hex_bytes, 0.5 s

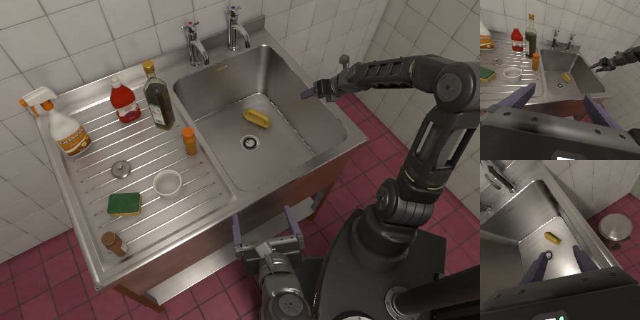R 270 916 801, -32 83 46, 94 23 25, 60. L 59 732 272, -10 50 86, 99 -7 16, 110. Camera 1265, 1 87 50, 100 -1 0

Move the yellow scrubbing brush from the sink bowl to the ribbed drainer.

8096E6ABA7847FB5D87567FE8027F9800800800000
